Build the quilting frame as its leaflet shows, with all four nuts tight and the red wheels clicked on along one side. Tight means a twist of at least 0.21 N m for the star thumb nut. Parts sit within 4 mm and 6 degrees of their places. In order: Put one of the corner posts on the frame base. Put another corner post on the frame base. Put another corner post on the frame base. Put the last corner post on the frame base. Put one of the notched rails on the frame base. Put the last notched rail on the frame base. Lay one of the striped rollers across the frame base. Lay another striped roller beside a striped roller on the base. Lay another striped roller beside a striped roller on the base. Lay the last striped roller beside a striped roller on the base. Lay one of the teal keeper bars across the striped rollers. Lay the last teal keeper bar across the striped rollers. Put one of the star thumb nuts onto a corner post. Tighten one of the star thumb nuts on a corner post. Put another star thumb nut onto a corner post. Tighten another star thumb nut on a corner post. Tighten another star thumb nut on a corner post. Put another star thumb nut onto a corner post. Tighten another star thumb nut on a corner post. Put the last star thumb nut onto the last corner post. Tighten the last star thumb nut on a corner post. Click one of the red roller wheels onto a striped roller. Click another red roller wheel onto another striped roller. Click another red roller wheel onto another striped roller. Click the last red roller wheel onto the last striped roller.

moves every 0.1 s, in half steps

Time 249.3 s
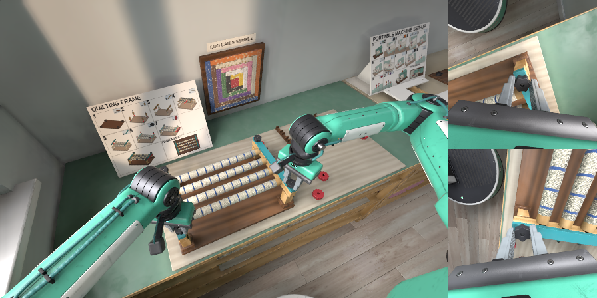C549 R543642336499600500432499574027e632599362 L459642302500600500401500515027e417578219

hold
R500500498502500500511 L500498498500500500511
hold
R500500498500500500500
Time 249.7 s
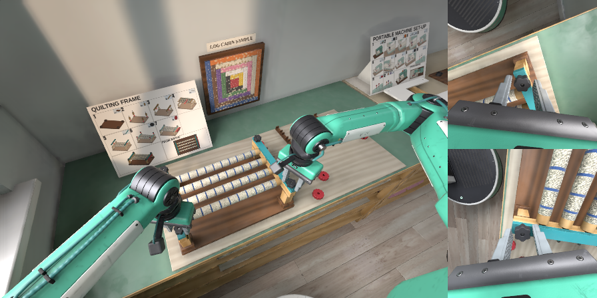C549 R543642336499600501433499574038e632599362 L459642302500600500401500515038e417578219

hold
R500496498500496500500 L500498496500496502500
R500496498502476500500e500494502 L500498496500476502500
R500498498502450500500 L500500498500450500500
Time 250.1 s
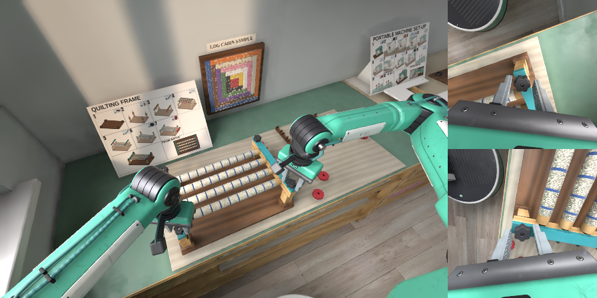C549 R543642336499600500428499569038e632599362 L459642301499600499400499508038e417578219

R500498498500422500500 L500500498502422500500e502492502
R500498496500402500500 L500498498502402500500
R500498496502394502500 L500498496500394500500e504486504
R500498496502390502500 L500500496500390500500
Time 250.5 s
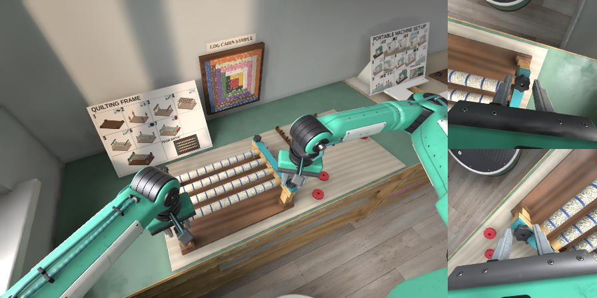C549 R543642336499600500401499510038e632599362 L459642301500600500416500446038e417576219

R500498498502390500500 L500498498500390500500
R500498498502390500500 L500498498500390500500e504490504
R500498498500392500500 L500498498498392500500
R502498498500392500500 L502496498498392500500e506486506
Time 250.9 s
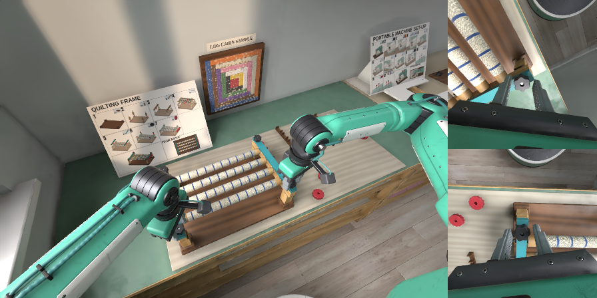C549 R543642336499600500423499436038e632599362 L459642302500600499480499402038e418573219

R502498498502390500500e498500500 L502500496500390502500
R500498498502390502500 L500498496500390502500
R500498496500390502500 L500498496500390500500
R500500498500390500500e498500502 L500500498500390500500e504492500
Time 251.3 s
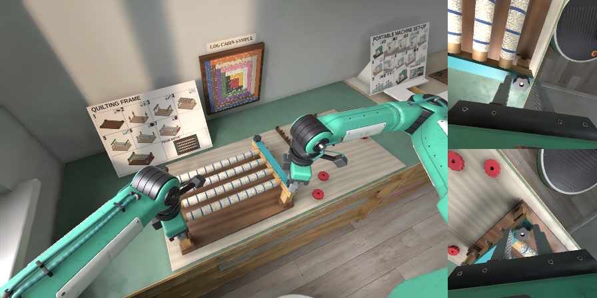C549 R544642336499600500493499400038e632600362 L459642301500600499557499418038e418570220

R500498498502392500500 L500498498500392500500
R500496498502392502500 L500498498500392500500e506484502
R500498496500390500500 L500496498500390500500
R500498498500390500500 L500498498500390500500
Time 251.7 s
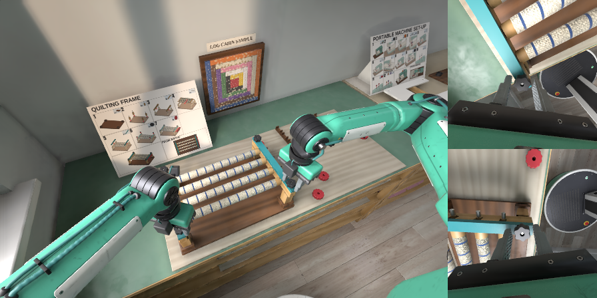C549 R544642336499600500566500425038e632599362 L459642301501600499599499483038e420567220

R500498498502390500500 L500500498500390500500e508484504
R500498498502390502500e496498500 L500498498500390500500
R500498496500390502500 L502496496500392500500
R500498498500392500500 L500498496500392500500
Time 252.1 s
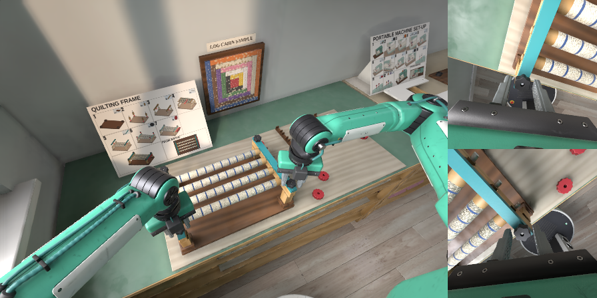C549 R544642336499600500600501496038e632600362 L459642302501600500581499559038e421563220

R500500498502392500500 L500500498500390500500e510482506
R500498498502390500500 L500498498500390500500
R500498498502390500500e498496502 L500498498500390500500e512476507
R500498496500394500500 L500498496500394500500
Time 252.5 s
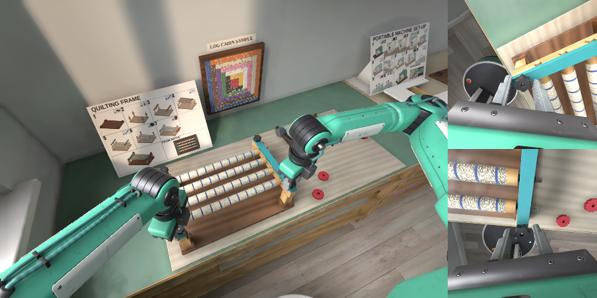C549 R544642336500600500573500569038e631600362 L459642302501600500514500599038e423558220

R500498496500412500500 L500498498500412500500
R500498498500432500500 L500500498500434500500
R500496498502462502500 L498498498500462500500
R500496498
